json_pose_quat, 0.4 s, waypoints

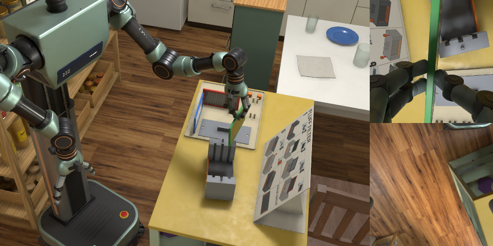R 371 -325 1142, 0 0 -100, 0 100 0, 126, tips 0 -75 146, 12 74 147, -12 74 147. L 628 295 1118, 22 -8 -97, -96 -16 -21, 2, tips 0 10 145, 12 -9 146, -12 -9 146. Base. Camera 1121 -889 2288, -38 61 -70, 83 55 4
{"right": {"position": [0.371, -0.325, 1.142], "rotation": [0.001, 0.000, -1.000, 0.000], "gripper": 0.126, "thumb": [0.000, -0.075, 0.146], "index": [0.012, 0.074, 0.147], "middle": [-0.012, 0.074, 0.147]}, "left": {"position": [0.628, 0.295, 1.118], "rotation": [0.042, -0.754, 0.645, -0.113], "gripper": 0.002, "thumb": [0.000, 0.010, 0.145], "index": [0.012, -0.009, 0.146], "middle": [-0.012, -0.009, 0.146]}, "base": [0.000, 0.000, 0.000]}

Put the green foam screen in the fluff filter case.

{"right": {"position": [0.371, -0.326, 1.141]}, "left": {"position": [0.666, 0.196, 1.084], "rotation": [0.015, -0.858, 0.505, -0.095], "gripper": 0.000, "thumb": [0.000, -0.012, 0.134], "index": [0.012, 0.008, 0.138], "middle": [-0.012, 0.008, 0.138]}}
